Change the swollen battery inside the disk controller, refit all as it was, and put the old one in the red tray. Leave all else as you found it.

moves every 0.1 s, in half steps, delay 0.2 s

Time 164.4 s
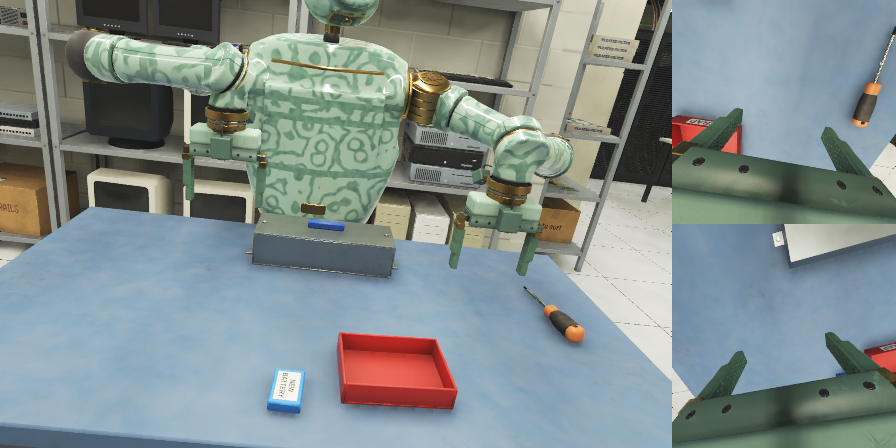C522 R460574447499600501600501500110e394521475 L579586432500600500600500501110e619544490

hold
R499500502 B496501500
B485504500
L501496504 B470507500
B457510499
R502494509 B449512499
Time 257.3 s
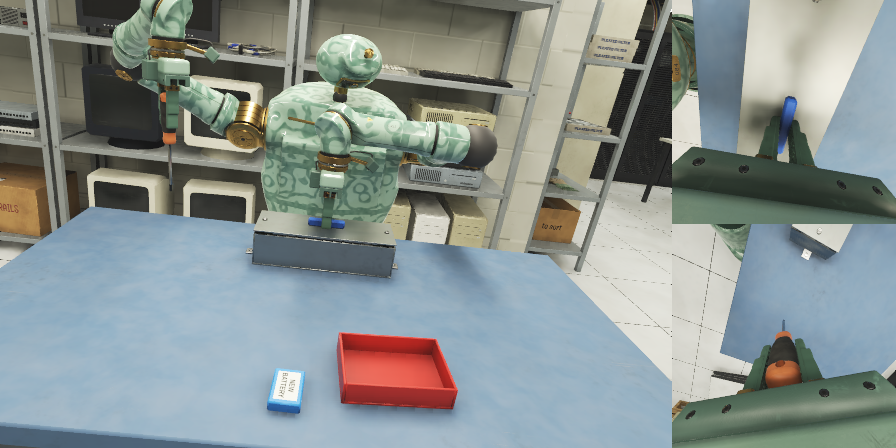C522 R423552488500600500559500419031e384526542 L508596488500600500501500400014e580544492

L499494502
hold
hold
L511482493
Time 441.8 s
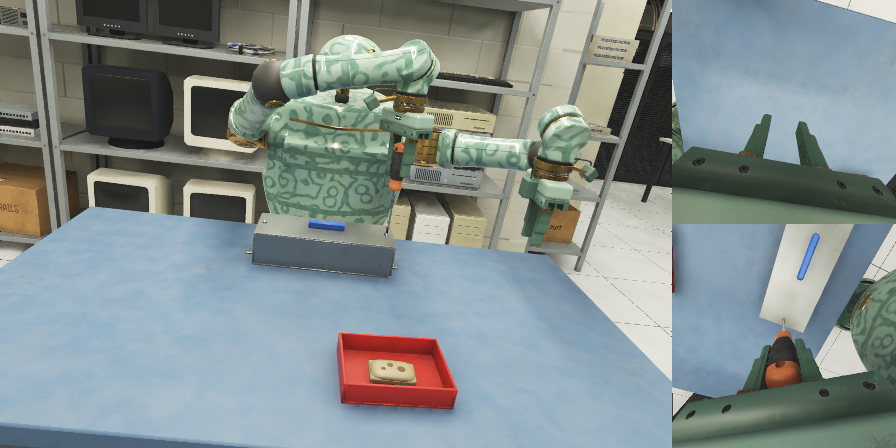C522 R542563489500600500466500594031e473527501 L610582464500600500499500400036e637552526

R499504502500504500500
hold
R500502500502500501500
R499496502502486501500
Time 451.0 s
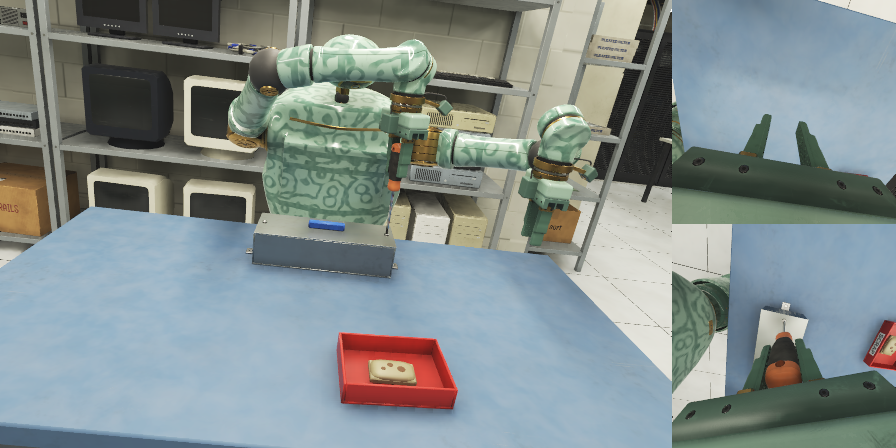C522 R541564489501600500524500403031e470521504 L610582464500600500499500400036e637552526

R499502504500610500500
R499504504500612500500
R499504502502612501500
R500502500504612501500e506514493
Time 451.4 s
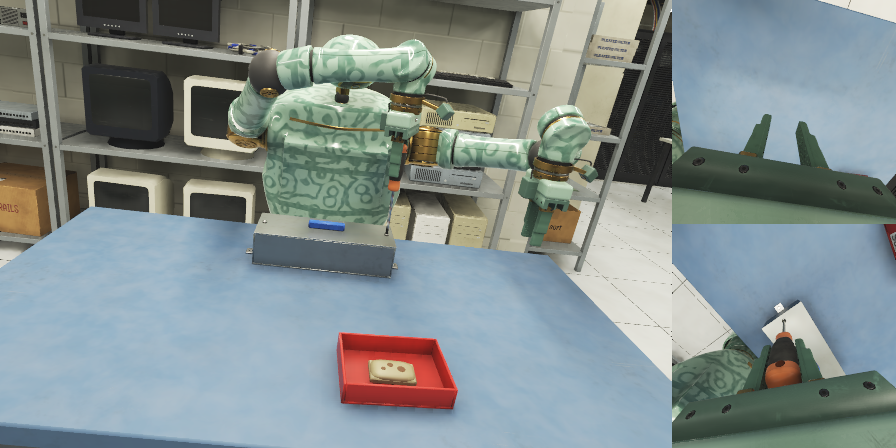C522 R541564489501600499436500423031e470521503 L610582464500600500499500400036e637552526

R499502502502612501500
R499502502502610501500
R499502502502610501500
R499504502502610501500
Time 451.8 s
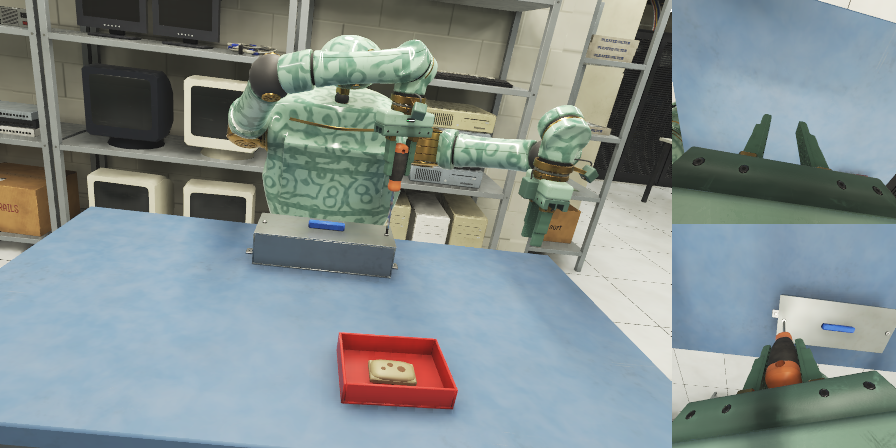C522 R541564489500600500401500486031e471523502 L610582464500600500499500400036e637552526

R499504502502610501500
R499502502502610501500
R499502502502604501500
R499502502502566501500
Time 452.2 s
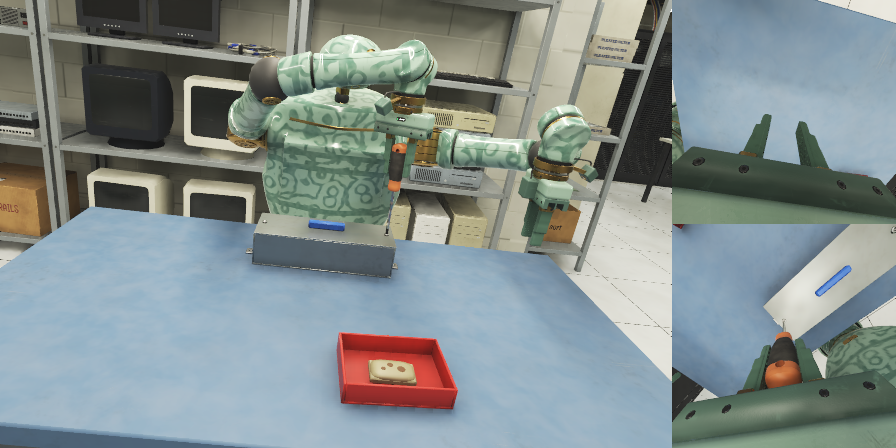C522 R541564489500600500430500571031e471525501 L610582464500600500499500400036e637552526

hold
hold
hold
R499496502
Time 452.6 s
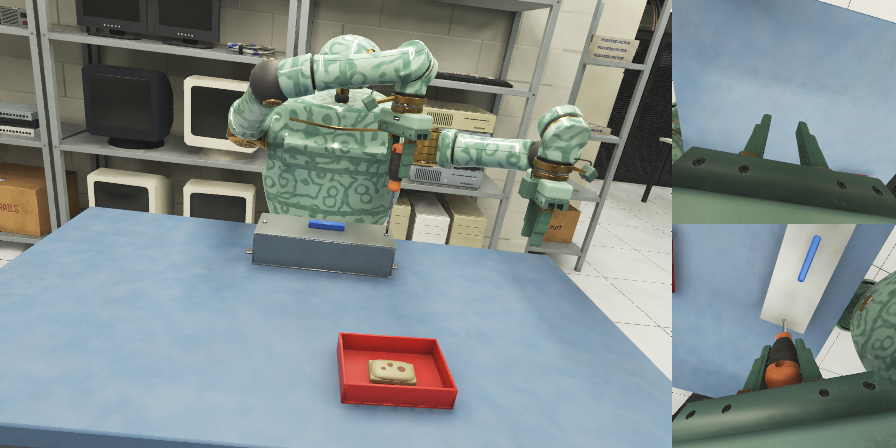C522 R541564489500600500444500583031e472525501 L610582464500600500499500400036e637552526

R499490502500494500500
R499490502500458500500e501496502
R499494502500418500500e501496502
R499498502500400500500
R498498501498398499500
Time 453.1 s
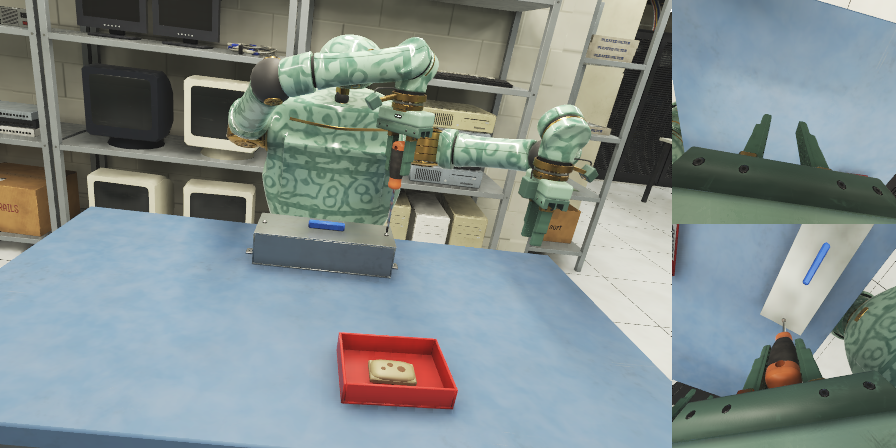C522 R541562489500600500421500561031e472524502 L610582464500600500499500400036e637552526

R498498501498398499500
R499498502498398499500
R499498502499398502500
R499498502499398502500
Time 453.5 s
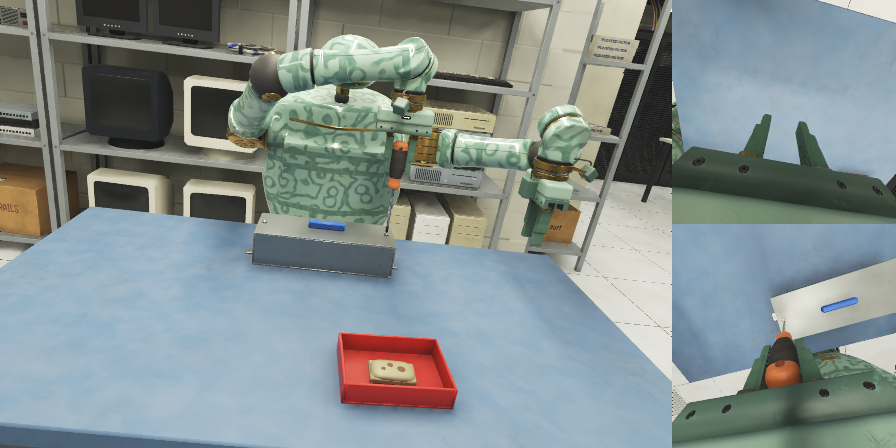C522 R541562489500600500403500478031e471522503 L610582464500600500499500400036e637552526

R499498502500398500500
R498498501498398499500
R498500499498398499500
R500498500500398500500
